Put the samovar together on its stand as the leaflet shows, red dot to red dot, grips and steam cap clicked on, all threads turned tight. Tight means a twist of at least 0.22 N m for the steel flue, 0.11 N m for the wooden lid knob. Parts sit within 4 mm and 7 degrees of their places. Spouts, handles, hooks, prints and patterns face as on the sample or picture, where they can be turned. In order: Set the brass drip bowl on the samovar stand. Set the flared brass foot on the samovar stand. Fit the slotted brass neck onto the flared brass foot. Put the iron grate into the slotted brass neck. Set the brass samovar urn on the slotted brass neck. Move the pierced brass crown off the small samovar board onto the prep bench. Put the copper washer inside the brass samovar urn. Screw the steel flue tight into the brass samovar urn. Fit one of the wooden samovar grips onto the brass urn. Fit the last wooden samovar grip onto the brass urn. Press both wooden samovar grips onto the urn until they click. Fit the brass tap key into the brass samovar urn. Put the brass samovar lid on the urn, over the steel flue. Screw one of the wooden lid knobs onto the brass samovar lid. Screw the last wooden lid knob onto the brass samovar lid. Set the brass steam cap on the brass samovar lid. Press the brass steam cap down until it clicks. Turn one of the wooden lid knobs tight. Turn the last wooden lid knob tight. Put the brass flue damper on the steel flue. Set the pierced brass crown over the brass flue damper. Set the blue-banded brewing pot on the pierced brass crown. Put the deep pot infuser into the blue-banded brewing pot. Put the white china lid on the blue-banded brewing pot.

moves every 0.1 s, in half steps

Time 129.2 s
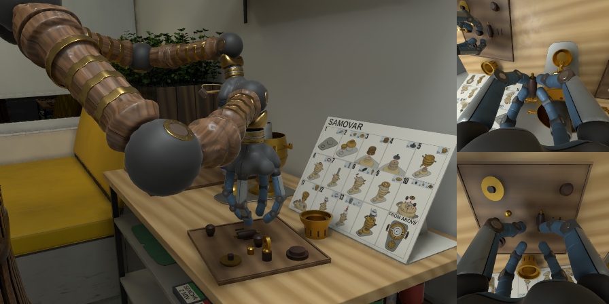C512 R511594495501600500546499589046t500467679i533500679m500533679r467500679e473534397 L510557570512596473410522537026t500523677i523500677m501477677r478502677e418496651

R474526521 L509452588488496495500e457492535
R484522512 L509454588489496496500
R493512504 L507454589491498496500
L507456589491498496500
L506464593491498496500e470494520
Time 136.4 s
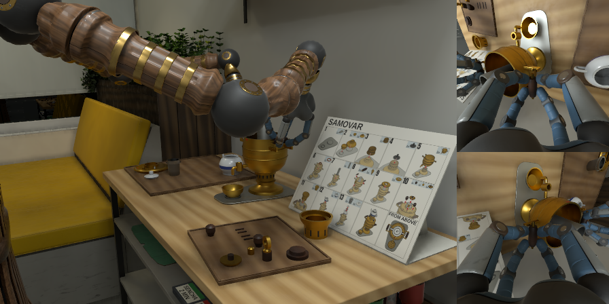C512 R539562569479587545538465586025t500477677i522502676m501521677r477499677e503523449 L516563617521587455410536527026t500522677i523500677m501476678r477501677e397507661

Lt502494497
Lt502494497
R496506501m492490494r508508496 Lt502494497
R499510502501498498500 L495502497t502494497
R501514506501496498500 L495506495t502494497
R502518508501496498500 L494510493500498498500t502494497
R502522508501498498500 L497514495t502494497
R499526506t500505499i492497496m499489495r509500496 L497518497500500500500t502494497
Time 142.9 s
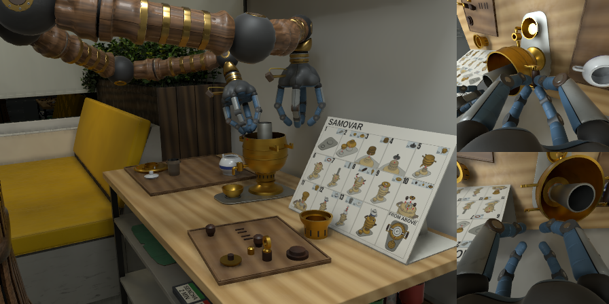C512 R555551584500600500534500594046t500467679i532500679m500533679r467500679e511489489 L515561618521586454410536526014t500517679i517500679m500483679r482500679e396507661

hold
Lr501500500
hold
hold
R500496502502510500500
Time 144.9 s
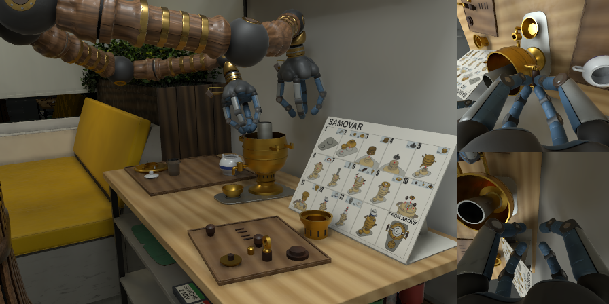C512 R561545597515599507594489467046t500467679i532500679m500533679r467500679e508491497 L515561618521586454410536526014t500517679i517500679m500483679r483500679e396507661

R503492512504520499500
R503490512502508500500
R501492506
hold
hold
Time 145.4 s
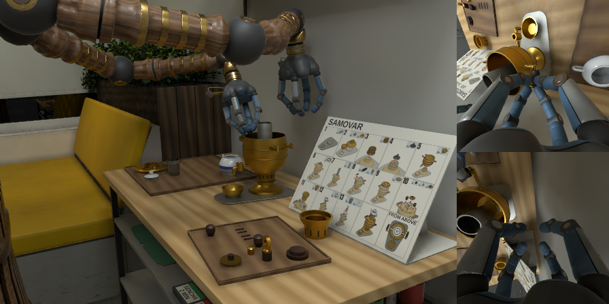C512 R562543600515599508590489458046t500467679i532500679m500533679r467500679e507490500 L515561619521586454410536526014t500517679i517500679m500483679r483500679e396507661

hold
R499498496
hold
hold
R499486486498494499500t500494500i506500500m500505500r495500500
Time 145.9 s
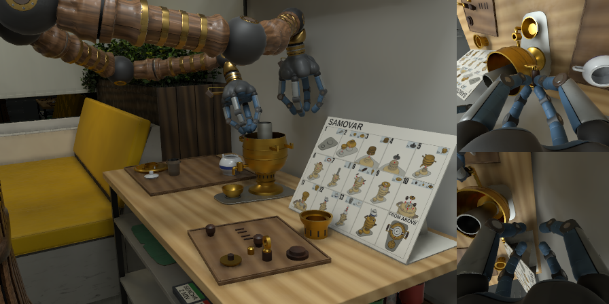C512 R562543600516598508590489458046t500467679i532500679m500533679r467500679e507490500 L515561618521586454410536526014t500517679i517500679m500483679r483500679e396507661

R501476471494486499500t500490500i510500500m500509500r491500500
R504476448489476498500t500492500
R506482429487466499500
R507488410482454500500e520486446
R511492401476442502500
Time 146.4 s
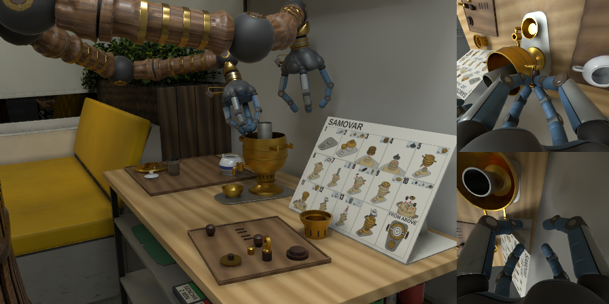C512 R563539584516599501598484486064t500458679i542500679m500542679r458500679e511488488 L515561618521586454410536526014t500517679i517500679m500483679r483500679e396507661

R516490402476438504500
R517492406475438506500
R526494410473438506500e511472467
R534492416473438508500
R542492418474438510500
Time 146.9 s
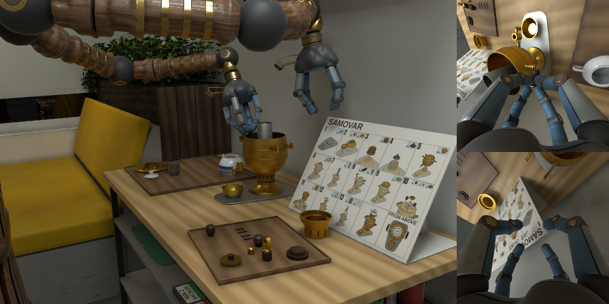C512 R570537559515598487588493547064t500458679i542500679m500542679r458500679e515482474 L515561618521586454410536526014t500517679i517500679m500483679r483500679e396507661

R549492423474440512500
R561492426475440514500
R566490431477442514500e502462516
R565492435478448513500
R560492443482456510500 L498498499
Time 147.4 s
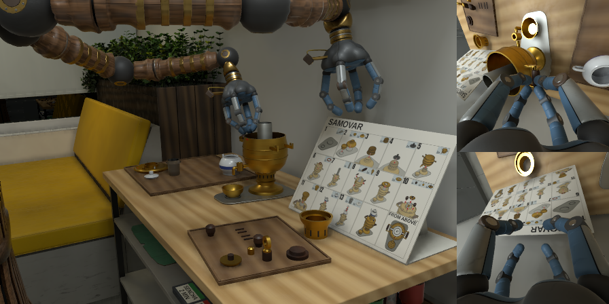C512 R585535540513596474552515584064t500458679i542500679m500542679r458500679e516474472 L515561618521586454410536526014t500517679i517500679m500483679r483500678e396508662

R548500452487468507500
R538506460491478506500
R525512474495488503500
R511516485
R503510493500498498500
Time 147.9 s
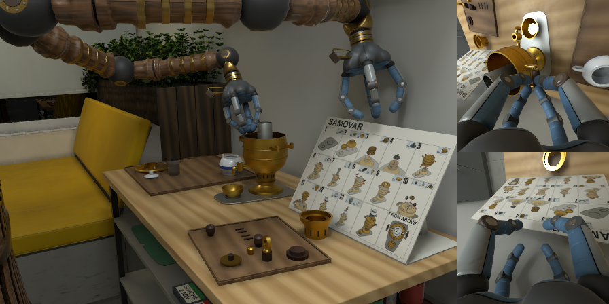C512 R596537529513594469530527592064t500458679i542500679m500542679r458500679e516473474 L515561618521586454410536526014t500517679i517500679m500483679r483500679e396508662

hold
hold
hold
hold
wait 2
R496500499
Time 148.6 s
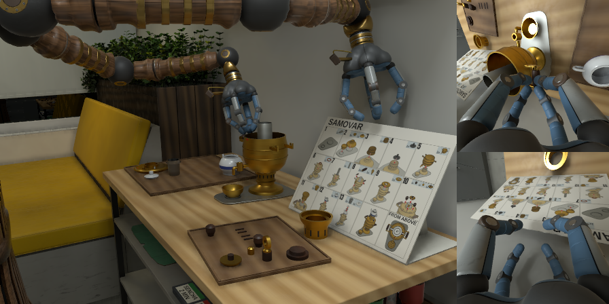C512 R597538529514594468530526592064t500458679i542500679m500542679r458500679e516474473 L515561618521586454410536526014t500517679i517500679m500483679r483500679e396508662

hold
hold
hold
R493512496
R490526494
